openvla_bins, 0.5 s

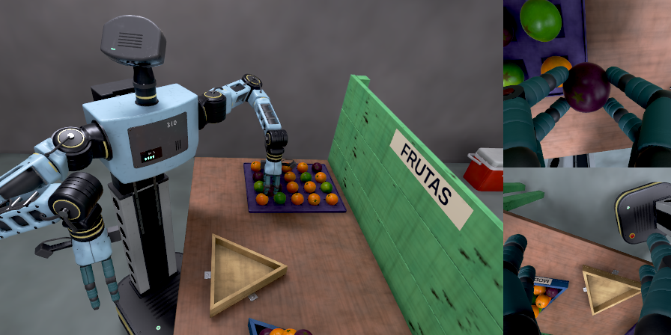R -323 230 673, -8 81 58, -44 -55 71, 112, tips 19 -66 131, 19 66 131, -19 66 131, -19 -66 131. L 75 83 1265, -8 87 49, 3 50 -87, 34, tips 19 25 130, 19 -25 131, -19 -26 131, -19 25 131. Base. Camera 928, 8 -81 -58

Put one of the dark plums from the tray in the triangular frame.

128 128 128 128 128 128 255 128 128 128 128 128 128 128 128 128 128 128 128 102 177 55 114 134 131 42 128 128 128 128 128 128 128 128 128 128 128 128 128 128 128
